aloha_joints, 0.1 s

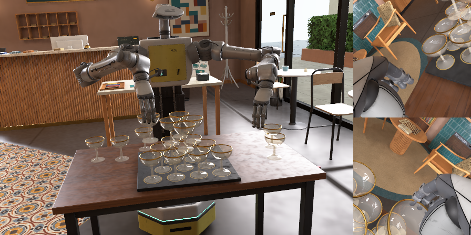R joints 68 46 -47 83 -127 77 -139, 739 -146 273, -1 0 -100, 100 7 -1, 81, tips 11 3 134, 25 99 136, 7 101 135, -11 98 131. L joints 52 71 -58 103 74 -46 12, 691 339 192, 1 0 -100, -84 54 -1, 103, tips 9 9 133, 25 -110 136, 7 -111 135, -11 -111 131. Torso joints 702. Base. Camera 1973 -175 609, -96 11 -27, 13 99 -6
[0.913, 1.243, -1.015, 1.796, 1.298, -0.797, 0.214, 0.99, 0.009, 0.009, 0.133, 0.025, -0.110, 0.136, 0.007, -0.111, 0.135, -0.011, -0.111, 0.131, 1.182, 0.800, -0.816, 1.455, -2.212, 1.350, -2.428, 0.78, 0.011, 0.003, 0.134, 0.025, 0.099, 0.136, 0.007, 0.101, 0.135, -0.011, 0.098, 0.131, 0.702, 0.000, 0.000, 0.000]

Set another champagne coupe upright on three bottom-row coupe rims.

[0.846, 1.297, -1.004, 1.778, 1.288, -0.751, 0.218, 0.99, 0.009, 0.009, 0.133, 0.025, -0.111, 0.136, 0.007, -0.111, 0.135, -0.011, -0.112, 0.131, 1.232, 0.728, -0.831, 1.362, -2.208, 1.326, -2.482, 0.63, 0.010, 0.020, 0.134, 0.024, 0.091, 0.136, 0.007, 0.096, 0.135, -0.011, 0.094, 0.131, 0.702, 0.000, 0.000, 0.000]
